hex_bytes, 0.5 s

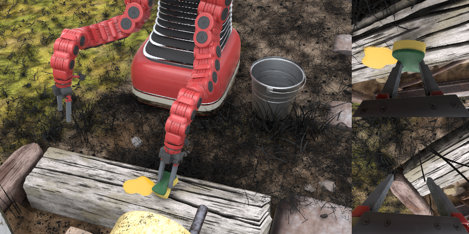R -490 1165 1321, -14 98 -16, 56 -6 -83, 80. L -70 1268 1031, -22 91 -36, 85 0 -52, 37. Camera 1342, -2 67 74, 100 2 0

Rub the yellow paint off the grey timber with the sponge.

8007FF8008008008000008696AD9948008008008F8
